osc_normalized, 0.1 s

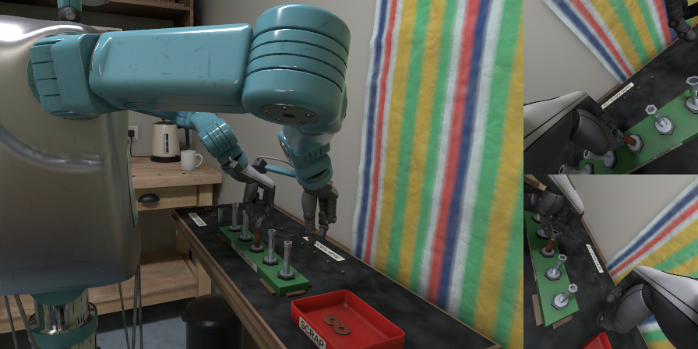R 463 -201 146, 1 0 -100, 87 49 0, 13, tips 15 27 125, 15 67 126, 7 43 74. L 433 10 118, 0 -1 -100, -99 -13 0, 4, tips 16 -33 124, 16 -59 125, 7 -45 63. Base. Camera 37 -815 422, 43 88 -21, 90 -43 4

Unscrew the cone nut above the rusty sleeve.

[0.000, 0.000, 0.000, 0.000, 0.000, 0.000, 0.72, 0.000, 0.000, 0.000, 0.000, 0.000, 0.000, 0.000, 0.000, 0.000, -0.004, 0.001, 0.001, -0.001, -0.002, 0.072, 1.00, 0.000, 0.000, 0.000, 0.000, 0.000, 0.000, 0.000, 0.000, 0.000, 0.000, 0.000, 0.000]
